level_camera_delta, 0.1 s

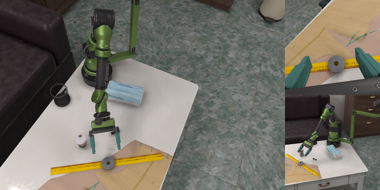R -72 974 345, 17 56 -81, -98 0 -20, 94. Camera 1091, 7 84 54, 100 -8 0

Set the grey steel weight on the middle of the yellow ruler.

R499489508
